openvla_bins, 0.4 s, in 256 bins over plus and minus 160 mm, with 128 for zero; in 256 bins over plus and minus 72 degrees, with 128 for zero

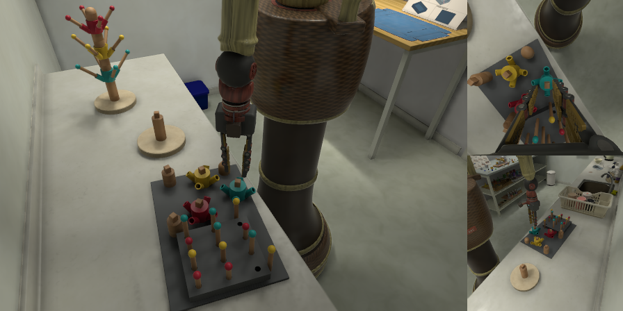R 7 26 857, 1 76 65, 99 9 -12, 35. Base. Camera 697, -1 -76 -65

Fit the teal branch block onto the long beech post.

130 133 129 128 128 129 67 128 128 128
